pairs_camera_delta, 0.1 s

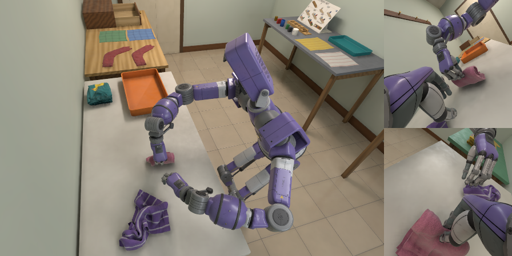R -154 160 1167, -13 45 88, 25 87 -41, 3, tips 16 29 126, 21 48 125, 8 47 125, -13 47 122. L -90 256 1045, -35 36 87, 56 82 -12, 30, tips 15 -24 125, 21 -69 125, 4 -70 125, -12 -69 122. Base. Camera 1034, 5 -70 -71

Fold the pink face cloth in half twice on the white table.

R: position x=+0 y=-3 z=+0 grip=-3 thumb thumb_x=+4 thumb_y=+41 thumb_z=-18 index index_x=-3 index_y=-19 index_z=-9 middle middle_x=-3 middle_y=-9 middle_z=-5 ring ring_x=+0 ring_y=+1 ring_z=+0 | L: position x=+0 y=+0 z=+0 thumb thumb_x=+0 thumb_y=+0 thumb_z=+0 index index_x=+0 index_y=+0 index_z=+0 middle middle_x=+0 middle_y=+0 middle_z=+0 ring ring_x=+0 ring_y=+0 ring_z=+0 | base forward=+0 left=+0 turn_left=+0.0
